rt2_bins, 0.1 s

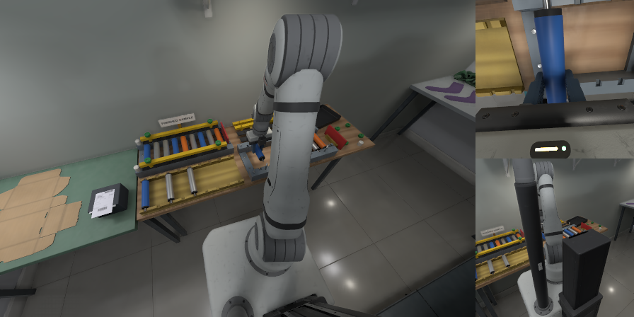R 481 -112 123, 0 0 -100, 5 -100 0, 31. Base. Camera -4 129 740, 59 -17 -79, -28 -96 0

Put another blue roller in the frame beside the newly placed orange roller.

0 130 110 128 128 128 128 206 128 128 128
